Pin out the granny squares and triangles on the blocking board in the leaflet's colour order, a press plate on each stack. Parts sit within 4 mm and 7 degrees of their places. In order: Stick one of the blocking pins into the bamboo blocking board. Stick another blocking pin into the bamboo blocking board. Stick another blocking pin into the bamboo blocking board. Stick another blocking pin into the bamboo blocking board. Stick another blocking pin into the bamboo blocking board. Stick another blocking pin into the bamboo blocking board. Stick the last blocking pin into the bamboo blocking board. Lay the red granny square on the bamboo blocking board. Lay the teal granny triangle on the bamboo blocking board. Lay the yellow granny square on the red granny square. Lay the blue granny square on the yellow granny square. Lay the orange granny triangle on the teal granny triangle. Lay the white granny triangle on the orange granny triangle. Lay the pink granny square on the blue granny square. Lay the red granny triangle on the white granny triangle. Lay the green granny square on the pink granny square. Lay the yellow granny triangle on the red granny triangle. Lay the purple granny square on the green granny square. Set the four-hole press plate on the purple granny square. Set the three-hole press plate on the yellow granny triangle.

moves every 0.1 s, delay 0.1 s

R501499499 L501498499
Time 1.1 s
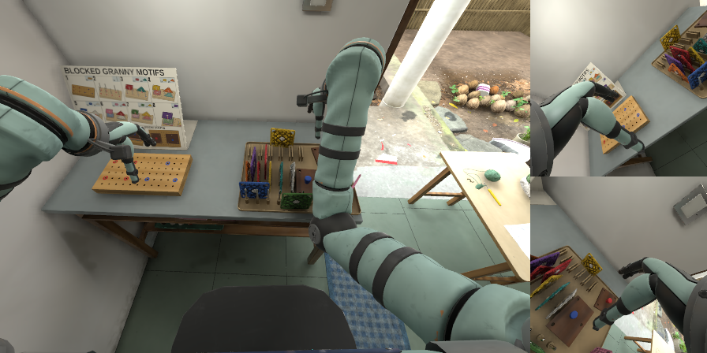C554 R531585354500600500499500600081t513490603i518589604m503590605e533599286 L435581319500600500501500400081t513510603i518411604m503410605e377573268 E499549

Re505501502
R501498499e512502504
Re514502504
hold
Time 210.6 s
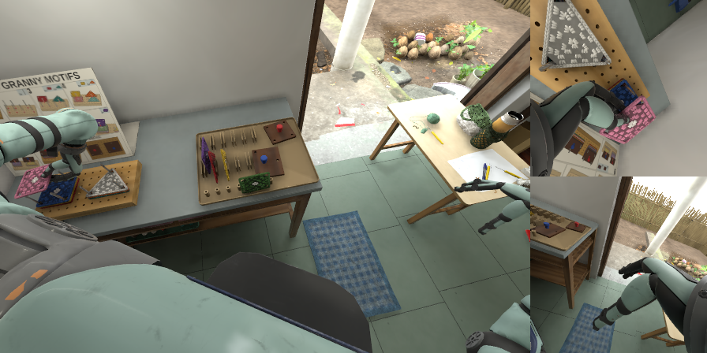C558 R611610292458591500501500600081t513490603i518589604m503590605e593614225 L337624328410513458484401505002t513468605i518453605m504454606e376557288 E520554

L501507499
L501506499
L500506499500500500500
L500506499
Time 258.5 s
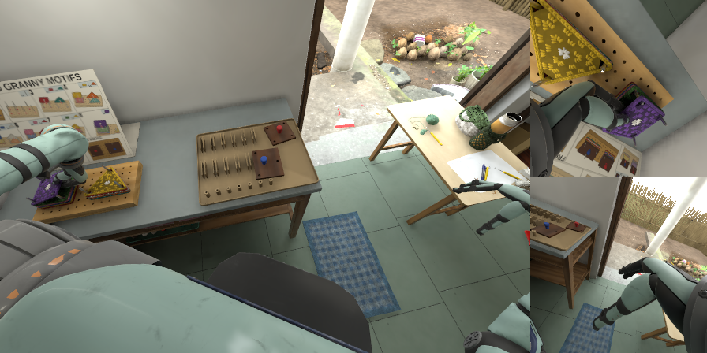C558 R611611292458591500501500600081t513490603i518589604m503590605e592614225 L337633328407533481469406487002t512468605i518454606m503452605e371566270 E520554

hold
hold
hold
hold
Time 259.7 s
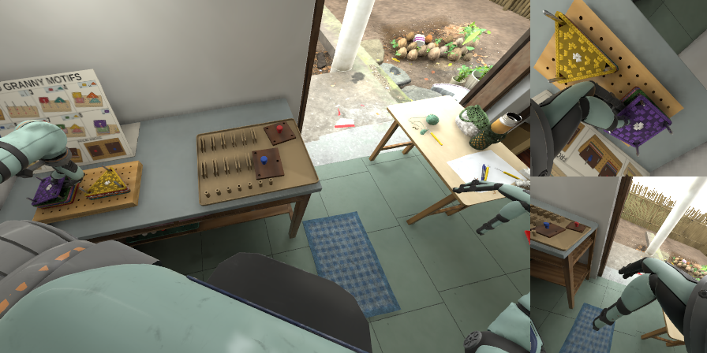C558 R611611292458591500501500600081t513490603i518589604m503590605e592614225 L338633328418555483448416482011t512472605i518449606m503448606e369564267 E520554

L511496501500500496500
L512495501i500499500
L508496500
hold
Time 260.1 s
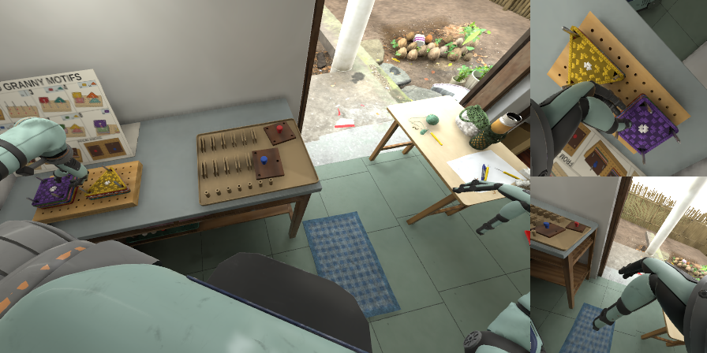C558 R611611293458591500501500600081t513490603i518589604m503590605e592614225 L342632329420558483445418483018t512476605i518445606m503446606e369563267 E520554

hold
hold
L501487500502500499500t501504500i500497500m501496500
L505477502503499498500t501508500i500492500m501492500
L518475506503498496500e498487498
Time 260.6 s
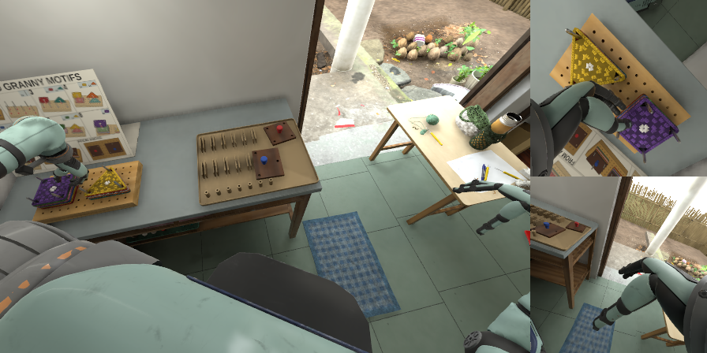C558 R611611292458591500501500600081t513490603i518589604m503590605e593614225 L343629329421559484444419481021t512477605i518444606m503444606e369559266 E520554

L532476511504497493500e499489501
L543479516505497492500t500502499e501491508
L551482519505496492500
L554486520505496492500
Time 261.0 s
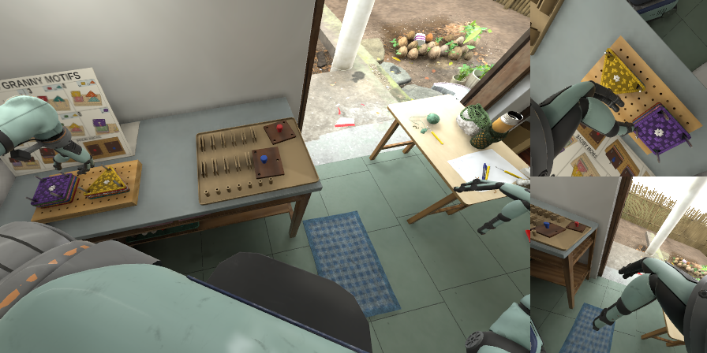C558 R611611293458591500501500600081t513490603i518589604m503590605e592614226 L358620335428567485437427473033t513483605i518438606m504438606e369555269 E520554

L555491520505497491500t500501500
L557492522505497491500
L557494522504497492500
L557495522504497492500
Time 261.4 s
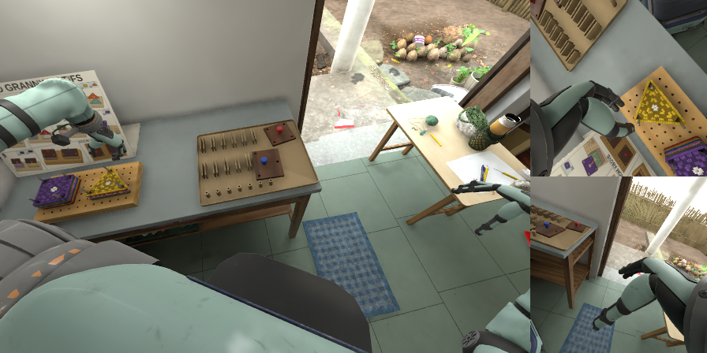C558 R611612293458591500501500600081t513490603i518589604m503590605e592614226 L380618344436575486432435466034t513484604i518438606m504438606e371554276 E520554

L557496521504497491500
L557497521504497491500
L557497522505497492500e518526528
L557498522505498492500e522528529
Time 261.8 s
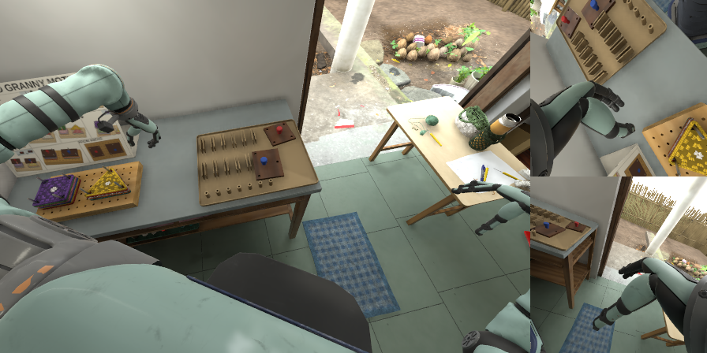C558 R611612293458591500501500600081t513490603i518589604m503590605e592614225 L405617353445583487427445460034t513484604i518438606m504438606e377559288 E520554

L558500522504498492500e525526529
L558500522504497492500e529523529
L557501521504497492500e532523528
L556501521504498492500
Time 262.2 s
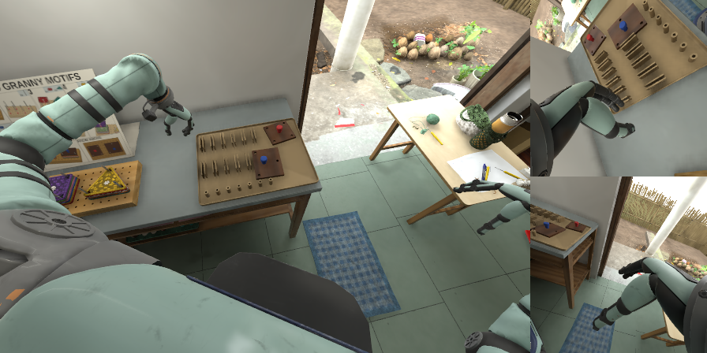C558 R611611292458591500501500600081t513490603i518589604m503590605e592614225 L431616363455589490423456454034t513484604i518438606m504438606e387570301 E520554

L557503521504498491500
L558503522504498491500
L557504522504498492500
L557506521504497492500
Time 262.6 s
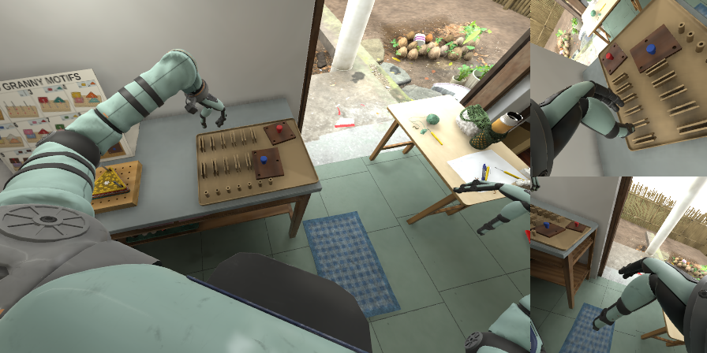C558 R611611292458591500501500600081t513490603i518589604m503590605e592614225 L459618374469595493420470449034t513484604i518438606m504438606e408579314 E520554

L557507521504497491500
L556508521504498491500
L555510521504498491500
L554513520504498491500
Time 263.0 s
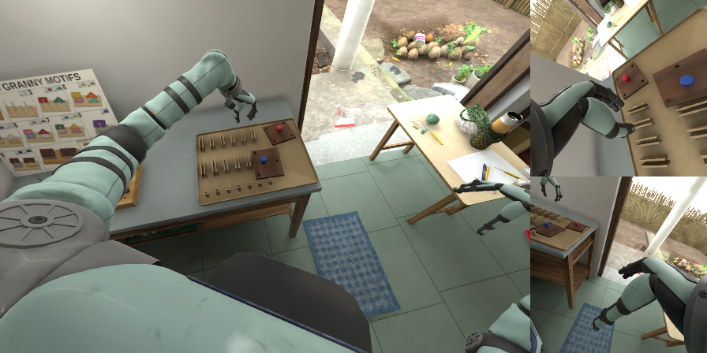C558 R611611292458591500501500600081t513490603i518589604m503590605e592614225 L481622383479598495419480445034t513484604i518438606m504438606e423582319 E520554

L551515519504497490500
L542518516504497490500
L532520511504498492500
L518519506503499494500
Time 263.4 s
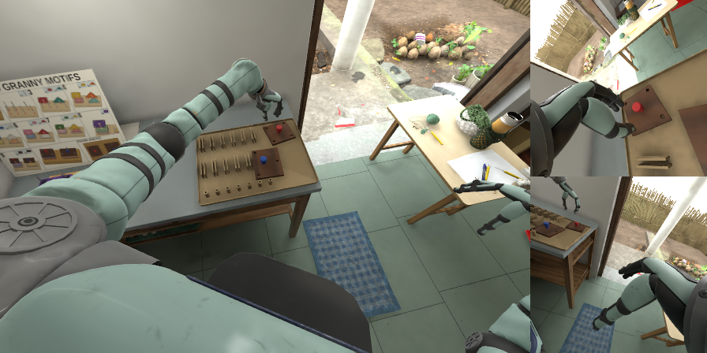C558 R611611292457591500501500600081t513490603i518589604m503590605e592614224 L505631392495600498420495440034t513484604i518438606m504438606e445584321 E520554

L507516502502499496500
L502509500
L500503499
L499500499
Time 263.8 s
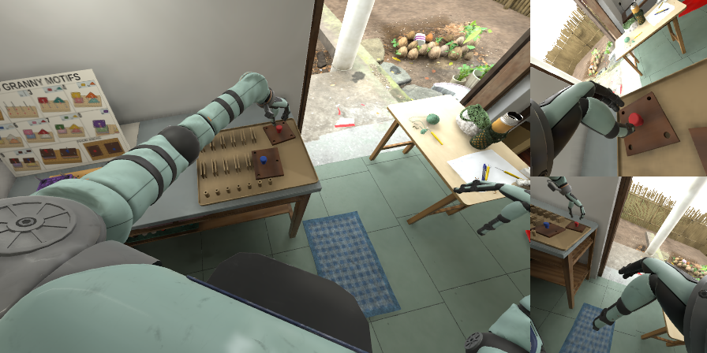C558 R611611292457591500501500600081t513490603i518589604m503590605e592614224 L509637393500600500420500439034t513484604i518438606m504438606e448586320 E520554

hold
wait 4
L498498499
hold
hold
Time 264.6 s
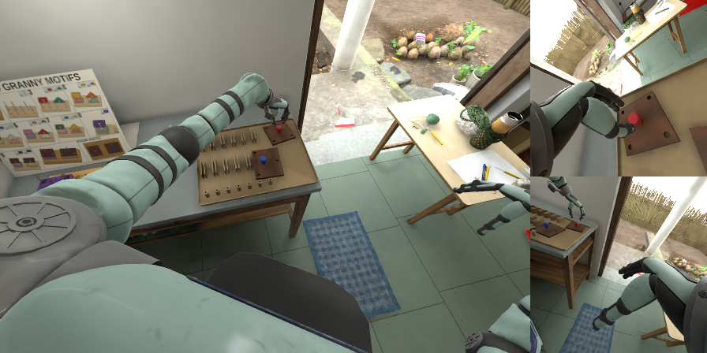C558 R611611292457590500501500600081t513490603i518589604m503590605e592614224 L509637393500600500420500439034t513484604i518438606m504438606e448586320 E520554

hold
L499505498500501500500
L499512498499501499500
L500513498
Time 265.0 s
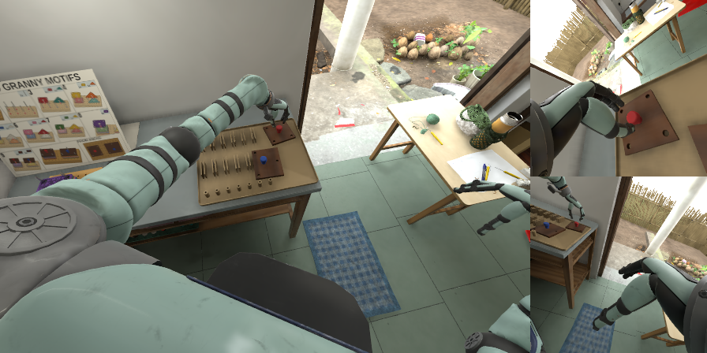C558 R611611292457591500501500600081t513490603i518589604m503590605e592614224 L508640393500600499420500440034t513484604i518438606m504438606e449586320 E520554

L500511498
L499508499
L499505499
hold
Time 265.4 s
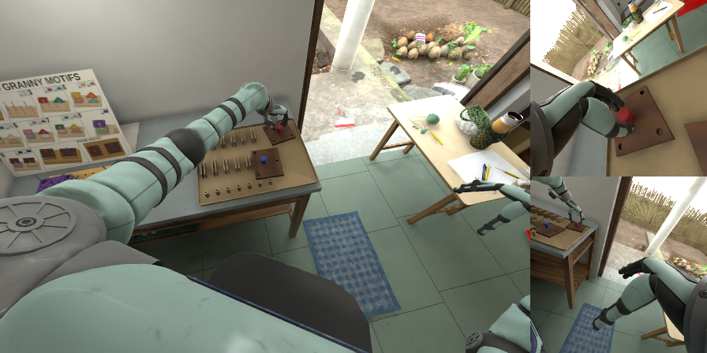C558 R611611292457590500501500600081t513490603i518589604m503590605e592614224 L509645393501600499420500440034t513484604i518438606m504438606e452587320 E520554

L499499499
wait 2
Lt500497500i499504500m500504500
L499498498t500495500i499507500m500506500
Lt500495500
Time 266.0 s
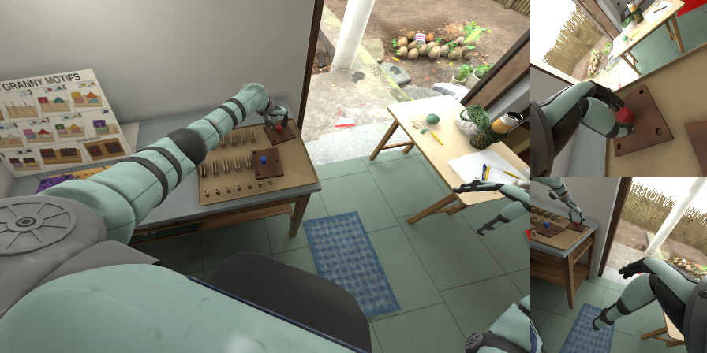C558 R611611292457590500501500600081t513490603i518589604m503590605e592614224 L509645393501600499420500440031t513483605i518439606m504439606e452587320 E520554

Lt500495500i500507500m500506500
Lt500496500i500507500m500506500
Lt500496500i500507500m500506500
Lt500501500i500502499m500506499
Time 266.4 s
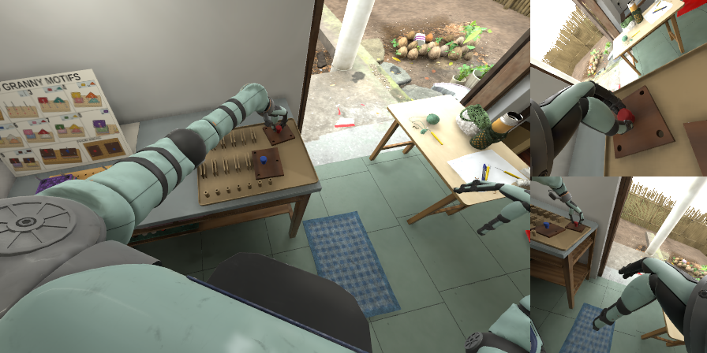C558 R611611292457590500501500600081t513490603i518589604m503590605e592614224 L509645393501600499420500440019t513478605i517446606m504447606e452587320 E520554

Lm500506500
Lt500494499i500506498m500501499
Lt501488497i500509498m500501499
Lt501486497i500509498
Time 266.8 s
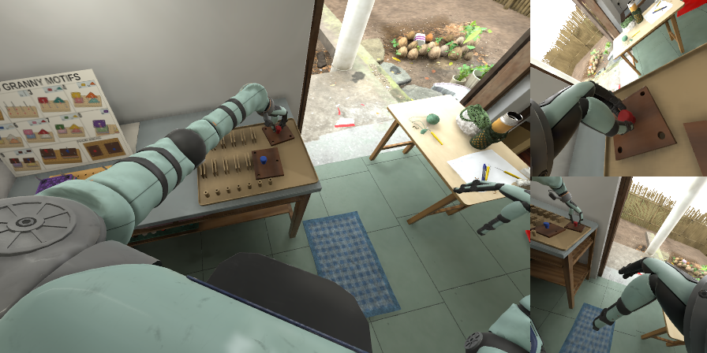C558 R611611292457590500501500600081t513490603i518589604m503590605e592614224 L509645393501600499420500440017t513479605i518449606m504449606e452587320 E520554

Lm500502499
hold
Li499509497
L499497499m500503498
L499491499
L498483498t501487497i499510497m500503499
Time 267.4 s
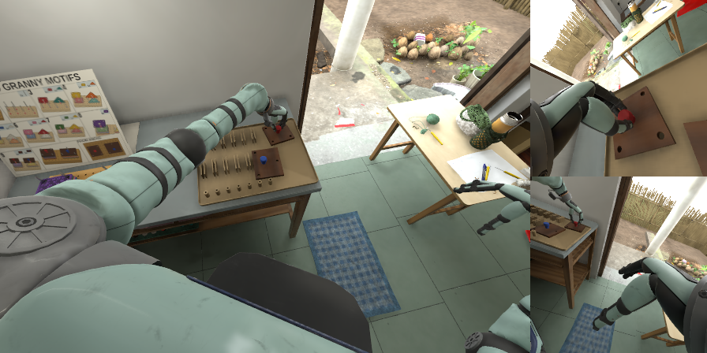C558 R611611292457590500501500600081t513490603i518589604m503590605e592614224 L508643393501600499420500440016t513478605i518449606m504450605e451587320 E520554

L490478495500496500500
L480475492500491500500t501486496
L466476486499489499500t502485496i499512496
L454479482499488499500m500504498
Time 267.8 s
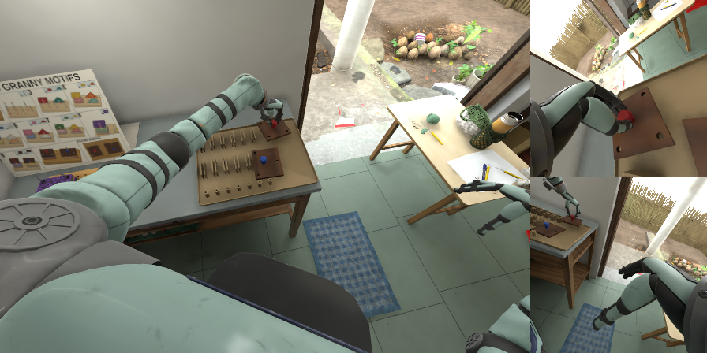C558 R611611292457590500501500600081t513490603i518589604m503590605e592614224 L502635391501600500426500433016t512478605i518449606m504449605e442588319 E520554

L448482480499487499500
L446484479499488499500
L445485479499489499500
L445486479499489499500
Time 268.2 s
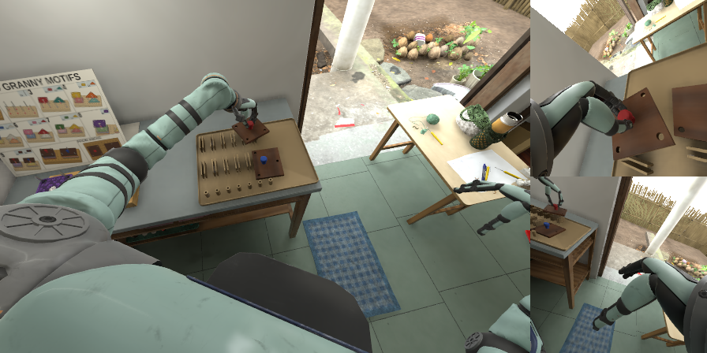C558 R611611292457590500501500600081t513490603i518589604m503590605e592614224 L477627381502600500441501419016t513478605i518449606m503450605e412591309 E520554

L445487479499489499500
L445488479499489500500
L445489479499490500500e461488470
L444490479499490500500e464486468
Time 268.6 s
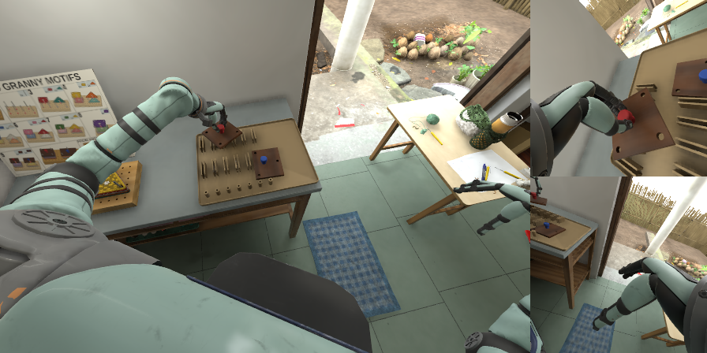C558 R611611292457590500501500600081t513490603i518589604m503590605e592614225 L453622372504600500455501410016t513478605i518449606m503450605e393587296 E520554

L444490479499490500500e465482466
L445490479499490499500e468479465
L444491478499490499500e472479464
L444491478499490500500e476480463
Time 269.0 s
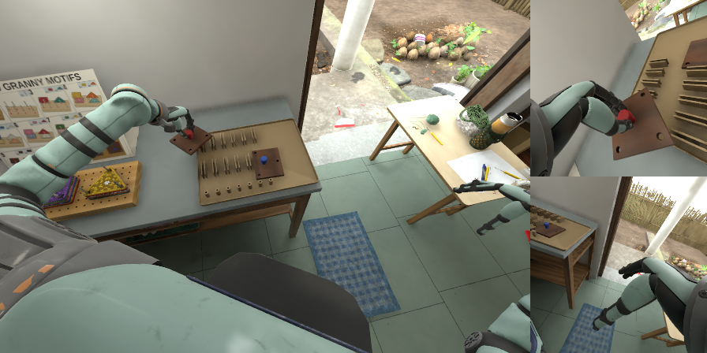C558 R611611292457590500501500600081t513490603i518589604m503590605e592614225 L428619363505600500470501405016t513478605i518449606m503450605e378578280 E520554

L444491479499490500500m500503499e481483464
L444492479499489500500e485487463
L444492479499489500500e489490465
L444492479499490500500e492493465
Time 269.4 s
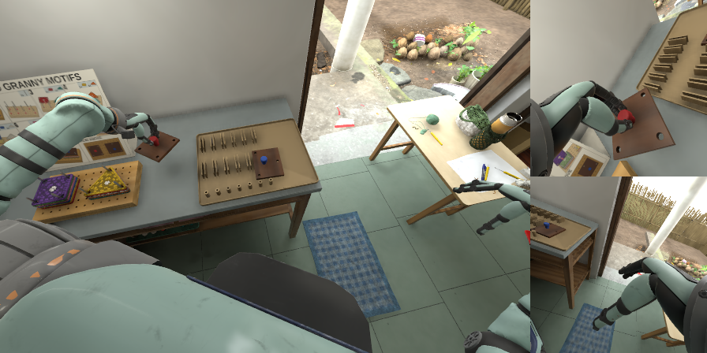C558 R611611292457590500501500600081t513490603i518589604m503590605e592614225 L403615355506600499485500401016t513478605i518449606m503450605e371572263 E520554

L443493478499490500500
L443494478499489500500
L443494478500489501500
L443494478500489501500
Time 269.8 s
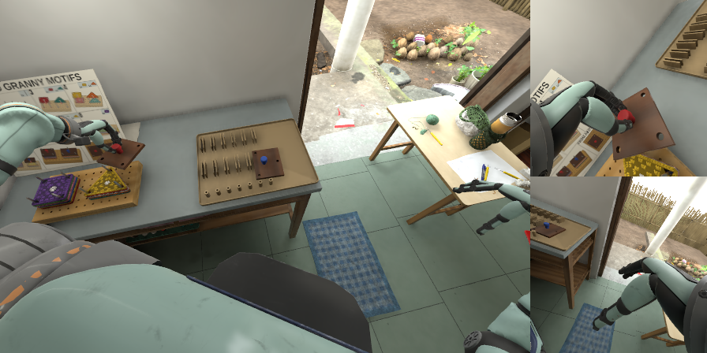C558 R611611292457591500501500600081t513490603i518589604m503590605e592614225 L382613347507600500499500400016t513478605i518449606m503449605e369571252 E520554

L443495478499488500500
L442496478499488500500
L442497478500488500500
L443498478500488500500
